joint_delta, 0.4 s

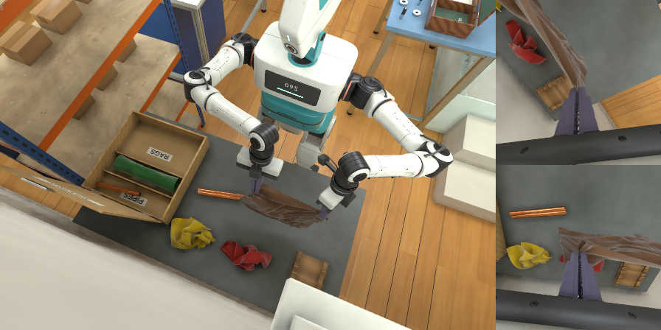R joints 109 4 -85 74 -85 96 -113, 506 35 1066, 23 2 -97, -7 100 0, 3. L joints 104 52 -77 102 -87 104 -62, 489 270 1068, 23 1 -97, -91 37 -21, 3. Torso joints 326. Base. Camera 798 172 1983, -36 -20 -91, -44 90 -2

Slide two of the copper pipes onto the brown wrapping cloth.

R497469483405456465430497 L490465495423441460447501 B500500500
